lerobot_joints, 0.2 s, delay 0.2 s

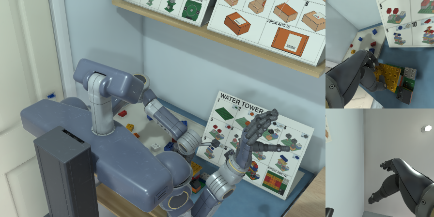R joints 23 20 24 144 32 -13 -49, 294 -416 530, 53 -74 42, -13 41 90, 96, tips 15 -12 123, 21 106 124, 4 106 125, -13 107 122, -28 104 102. L joints -6 94 -106 89 71 -102 139, 434 -18 80, 0 1 -100, -71 -70 -1, 20, tips 17 -22 107, 17 -70 108, 6 -43 73, -10 -41 65, -21 -39 59. Torso joints 543. Base. Camera -584 -744 1229, 62 53 -58, 65 -76 1
{"right_j1.pos": 22.9, "right_j2.pos": 20.2, "right_j3.pos": 23.9, "right_j4.pos": 143.7, "right_j5.pos": 32.2, "right_j6.pos": -13.3, "right_j7.pos": -49.1, "right_grip.pos": 100, "right_thumb_x.pos": 15.0, "right_thumb_y.pos": -12.1, "right_thumb_z.pos": 123.1, "right_index_x.pos": 21.1, "right_index_y.pos": 105.7, "right_index_z.pos": 124.2, "right_middle_x.pos": 3.9, "right_middle_y.pos": 106.3, "right_middle_z.pos": 125.3, "right_ring_x.pos": -12.5, "right_ring_y.pos": 106.7, "right_ring_z.pos": 121.6, "right_little_x.pos": -28.2, "right_little_y.pos": 104.4, "right_little_z.pos": 102.2, "left_j1.pos": -6.0, "left_j2.pos": 94.5, "left_j3.pos": -106.4, "left_j4.pos": 89.1, "left_j5.pos": 70.6, "left_j6.pos": -102.3, "left_j7.pos": 139.4, "left_grip.pos": 21, "left_thumb_x.pos": 17.1, "left_thumb_y.pos": -22.2, "left_thumb_z.pos": 106.7, "left_index_x.pos": 17.2, "left_index_y.pos": -70.5, "left_index_z.pos": 107.6, "left_middle_x.pos": 6.3, "left_middle_y.pos": -43.4, "left_middle_z.pos": 73.3, "left_ring_x.pos": -9.8, "left_ring_y.pos": -40.6, "left_ring_z.pos": 64.6, "left_little_x.pos": -21.1, "left_little_y.pos": -39.3, "left_little_z.pos": 58.7, "t1.pos": 543.1, "forward.pos": 0.0, "left.pos": 0.0, "turn_left.pos": 0.0}

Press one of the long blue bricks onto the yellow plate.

{"right_j1.pos": 23.1, "right_j2.pos": 19.5, "right_j3.pos": 23.6, "right_j4.pos": 143.6, "right_j5.pos": 32.5, "right_j6.pos": -12.7, "right_j7.pos": -49.3, "right_grip.pos": 100, "right_thumb_x.pos": 14.9, "right_thumb_y.pos": -12.0, "right_thumb_z.pos": 123.1, "right_index_x.pos": 21.1, "right_index_y.pos": 105.6, "right_index_z.pos": 124.3, "right_middle_x.pos": 3.9, "right_middle_y.pos": 106.3, "right_middle_z.pos": 125.3, "right_ring_x.pos": -12.6, "right_ring_y.pos": 106.7, "right_ring_z.pos": 121.6, "right_little_x.pos": -28.2, "right_little_y.pos": 104.3, "right_little_z.pos": 102.2, "left_j1.pos": -5.9, "left_j2.pos": 98.6, "left_j3.pos": -106.3, "left_j4.pos": 89.8, "left_j5.pos": 74.4, "left_j6.pos": -102.4, "left_j7.pos": 138.8, "left_grip.pos": 21, "left_thumb_x.pos": 17.0, "left_thumb_y.pos": -22.1, "left_thumb_z.pos": 106.3, "left_index_x.pos": 17.1, "left_index_y.pos": -71.2, "left_index_z.pos": 107.8, "left_middle_x.pos": 6.3, "left_middle_y.pos": -43.6, "left_middle_z.pos": 74.5, "left_ring_x.pos": -9.8, "left_ring_y.pos": -40.2, "left_ring_z.pos": 66.1, "left_little_x.pos": -20.9, "left_little_y.pos": -39.5, "left_little_z.pos": 59.1, "t1.pos": 544.4, "forward.pos": 0.0, "left.pos": -0.1, "turn_left.pos": 0.0}
